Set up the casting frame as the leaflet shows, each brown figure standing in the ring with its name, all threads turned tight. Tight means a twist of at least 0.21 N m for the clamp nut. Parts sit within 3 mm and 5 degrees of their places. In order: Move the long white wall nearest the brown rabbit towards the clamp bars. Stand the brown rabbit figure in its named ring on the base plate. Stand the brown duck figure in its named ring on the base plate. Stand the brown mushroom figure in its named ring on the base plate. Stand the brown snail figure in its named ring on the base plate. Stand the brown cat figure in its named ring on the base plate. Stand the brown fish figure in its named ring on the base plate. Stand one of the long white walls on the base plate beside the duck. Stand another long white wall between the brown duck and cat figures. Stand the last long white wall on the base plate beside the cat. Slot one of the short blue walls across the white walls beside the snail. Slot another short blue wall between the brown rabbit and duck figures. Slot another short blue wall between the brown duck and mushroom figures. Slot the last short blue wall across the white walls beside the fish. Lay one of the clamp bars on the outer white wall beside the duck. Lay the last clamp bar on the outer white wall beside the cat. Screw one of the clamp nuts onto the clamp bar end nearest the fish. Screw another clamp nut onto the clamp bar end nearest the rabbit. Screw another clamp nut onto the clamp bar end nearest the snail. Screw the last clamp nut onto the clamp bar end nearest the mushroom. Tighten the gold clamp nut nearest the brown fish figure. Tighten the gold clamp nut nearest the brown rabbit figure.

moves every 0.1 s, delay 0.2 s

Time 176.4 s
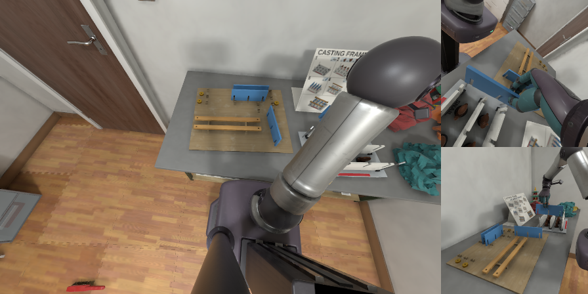C563 R610618332499600500400499505003t515537624i524555625m506555625r490542556l478542551e564538298

R501518497
R500511498
R500505498500500499500
hold
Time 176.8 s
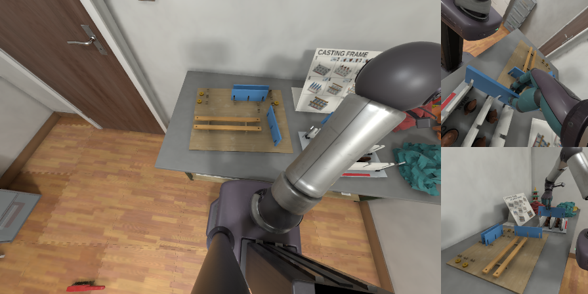C563 R614623329499600500400499505003t515537624i524555625m506555625r490542556l478542551e568540298

hold
hold
hold
hold
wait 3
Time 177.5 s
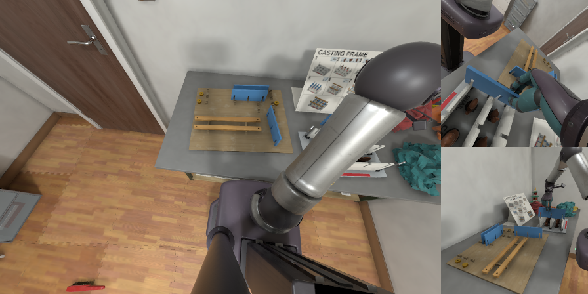C563 R614625329500600500400500505003t515537624i524555625m506555625r490542556l478542551e568540299

Ri497490496m500492497r500501500
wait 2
R498501500499499501500
R498502500497499501500
R497503500496499502500
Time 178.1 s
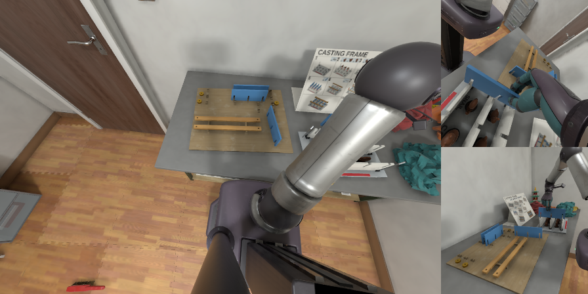C563 R614625329500600500400500505003t515537624i523555625m507555625r490543556l478542551e568540299

R498504500496499502500
R498508499
R498511499
R499517499
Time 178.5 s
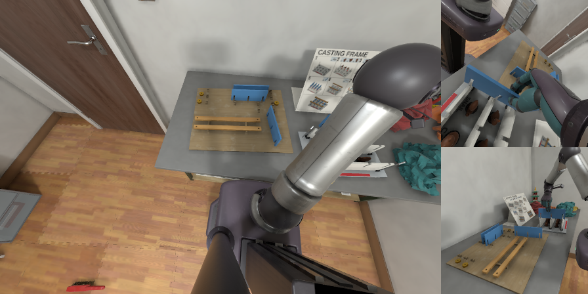C563 R613626329498600496400498504003t515537624i523555625m507555625r490543556l478542551e569541300

R499521499
R499523499
R500523499
R499520499
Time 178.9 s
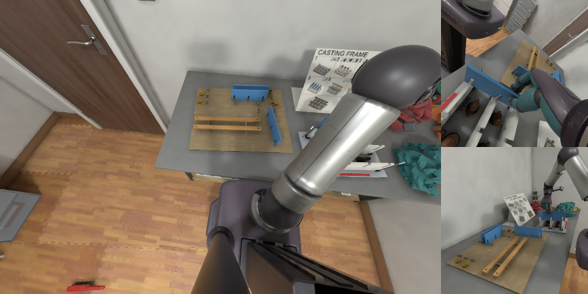C563 R613632329497600495400497503003t515537624i523555625m507555625r490543556l478542551e570543302

R500517499
R499513499
R500510499
R499507499
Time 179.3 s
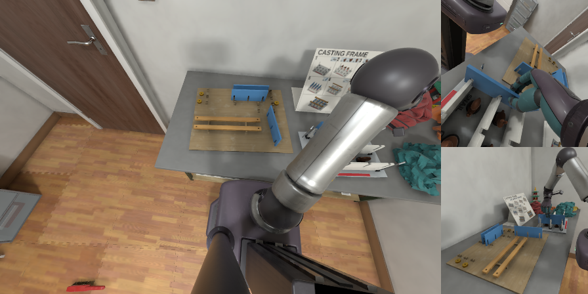C563 R613638329497600495400497503003t515537624i523555625m507554625r490543556l478542551e572545304

hold
hold
hold
R500499499
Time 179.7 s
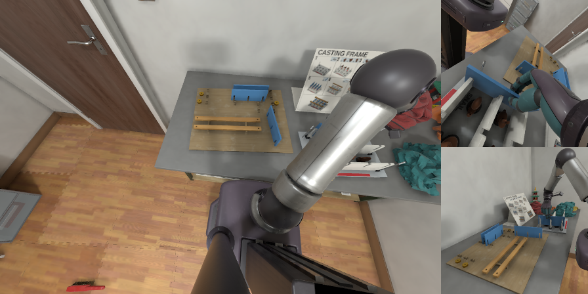C563 R613641329497600495400497503003t515537624i523555625m507554625r490543556l478542551e573546304

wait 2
R500501499
R499503499
R499507499
R499511499500500501500e502506507
R500514499
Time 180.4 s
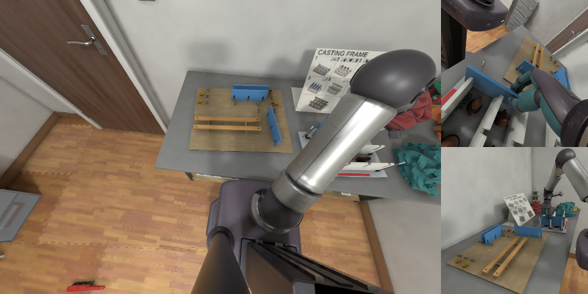C563 R613641329497600495400497503003t515537624i523555625m507554625r490543556l478542551e573546304

R500514499501500501500
R500512499
R499509499
hold
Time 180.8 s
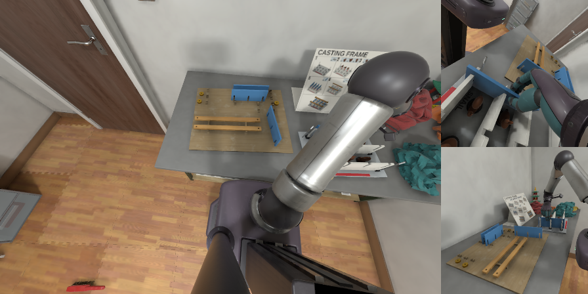C563 R613645329496600495400497503003t515537624i523554625m507554625r490543556l478542551e574548306

hold
Rt501517494i498491496m499492495
hold
hold
Rt501509497i499496498m500496498
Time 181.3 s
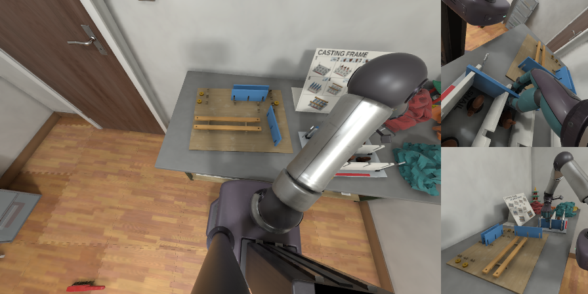C563 R613648329496600496400496503003t515537624i523554625m507554625r490543556l478542551e575549307

Rt501500500i500500501m500500501
Rt500498500i500502500m500502500
Rt500496500i500504500m500504500
Rt500494500i500508500m500509500r500499502l500499501
R500500499t500494500i500507500r500500504l501497503
Rt500498500m500505500r500499505l501498505
Rm500501500r500497505
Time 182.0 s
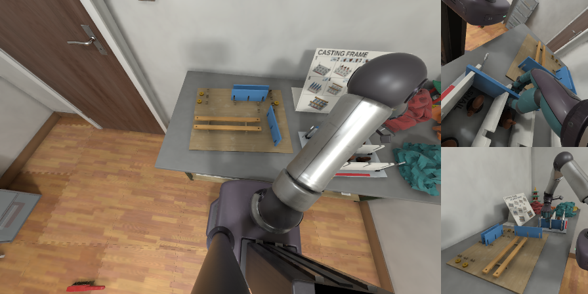C563 R613648329496600496400496503012t515532624i523559625m507559625r490543556l478542551e575549307

Rr500497504l500500502
Rr500498503l500501503
R499496499r500500502
R499491499r500500502l500500503
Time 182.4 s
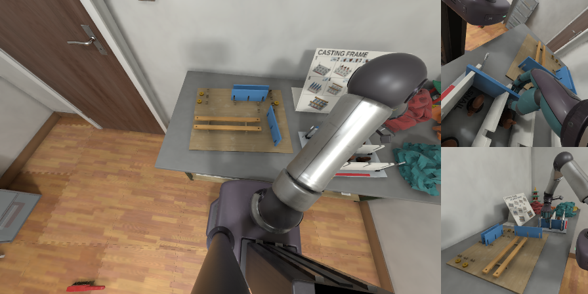C563 R613648329496600496400496503019t515530624i523563625m507564625r490540563l479539556e575549307

R499482499
R498474500r500500502
R492473503500499500500t500499500i500501500m500501500
R483480507
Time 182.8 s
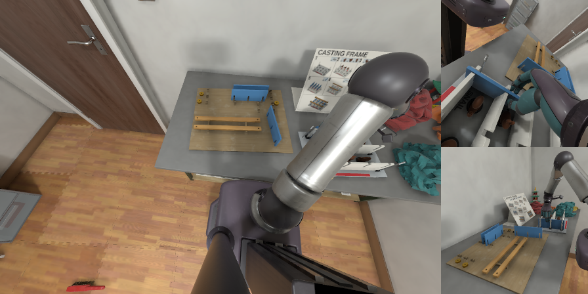C563 R613646329496600496400496503018t515530624i523563625m507564625r490540565l478540559e574548306

R469489514501498500500l501500501
R453495520501497499500e471487497
R440498527502496499500e465485496
R430498531502496499500e462485495
